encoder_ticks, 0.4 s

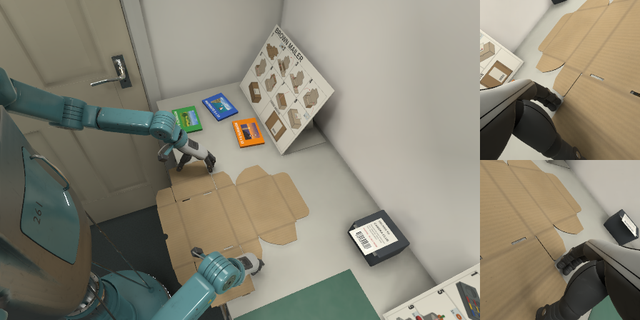R joints 21 20 -29 86 20 -66 13, 478 -186 880, -14 -3 -99, 96 24 -14, 69, tips 15 4 124, 21 89 125, 4 87 125. L joints 22 28 -34 89 26 -63 17, 467 214 882, -14 3 -99, -96 25 14, 92, tips 15 8 124, 21 -101 125, 5 -97 125. Torso joints 458. Base. Camera 355 -442 1781, 24 56 -79, 93 -37 2
2290,2273,1718,3026,2279,1299,2192,69,15,4,124,21,89,125,4,87,125,2297,2372,1656,3062,2346,1331,2241,92,15,8,124,21,-101,125,5,-97,125,458,0,0,2048

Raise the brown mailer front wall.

2295,2271,1716,3017,2278,1295,2190,72,15,5,124,21,90,125,4,92,125,2301,2370,1654,3053,2349,1328,2238,95,15,8,124,21,-101,125,4,-104,125,458,0,0,2048
